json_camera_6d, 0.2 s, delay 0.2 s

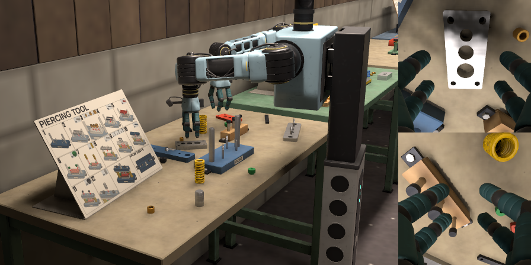R 84 -107 2151, 1 95 30, -44 -26 86, 30, tips 19 -23 131, 19 23 131, -19 23 131, -19 -23 131. L -31 -6 2017, 1 96 29, -12 -29 95, 70, tips 19 43 131, 19 -43 131, -19 -43 131, -19 43 131. Base. Camera 665, -1 -95 -30
{"right": {"position": [0.084, -0.107, 2.151], "rotation": [-0.900, 0.138, -0.413, -0.435, -0.265, 0.860], "gripper": 0.030, "thumb": [0.019, -0.023, 0.131], "index": [0.019, 0.023, 0.131], "middle": [-0.019, 0.023, 0.131], "ring": [-0.019, -0.023, 0.131]}, "left": {"position": [-0.031, -0.006, 2.017], "rotation": [-0.993, 0.045, -0.107, -0.116, -0.288, 0.951], "gripper": 0.070, "thumb": [0.019, 0.043, 0.131], "index": [0.019, -0.043, 0.131], "middle": [-0.019, -0.043, 0.131], "ring": [-0.019, 0.043, 0.131]}, "base": [0.000, 0.000, 0.000]}

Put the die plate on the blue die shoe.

{"right": {"position": [0.084, -0.107, 2.151], "rotation": [-0.900, 0.139, -0.413, -0.436, -0.266, 0.860], "gripper": 0.030, "thumb": [0.019, -0.023, 0.131], "index": [0.019, 0.023, 0.131], "middle": [-0.019, 0.023, 0.131], "ring": [-0.019, -0.023, 0.131]}, "left": {"position": [-0.032, 0.026, 2.028], "rotation": [-0.993, 0.044, -0.107, -0.115, -0.288, 0.951], "gripper": 0.070, "thumb": [0.019, 0.043, 0.131], "index": [0.019, -0.043, 0.131], "middle": [-0.019, -0.043, 0.131], "ring": [-0.019, 0.043, 0.131]}, "base": [0.000, 0.000, 0.000]}
